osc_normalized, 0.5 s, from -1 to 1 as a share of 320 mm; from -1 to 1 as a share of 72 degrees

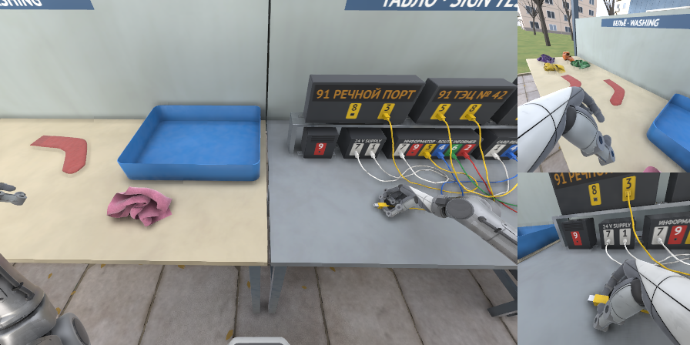R 561 -426 823, 4 64 -77, 100 -7 0, 3, tips 17 36 121, 20 63 123, 7 47 72, -11 44 64. L 446 561 1046, 58 -28 -77, -43 -90 0, 15, tips 16 -28 122, 18 -73 124, 7 -47 80, -11 -44 71. Base. Head 0 46. Camera 133 0 1435, 70 0 -72, 0 -100 0

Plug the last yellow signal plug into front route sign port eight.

[0.007, 0.000, 0.145, 0.000, 0.003, -0.014, 1.00, -0.003, -0.026, 0.014, -0.004, 0.023, 0.019, 0.001, 0.003, -0.011, 0.000, 0.003, -0.009, 0.001, 0.000, -0.001, 0.000, 0.000, 0.000, 0.71, 0.000, 0.000, 0.000, 0.000, 0.000, 0.000, 0.000, 0.000, 0.000, 0.000, 0.000, 0.000, 0.000, 0.000, 0.000, 0.000, 0.000]
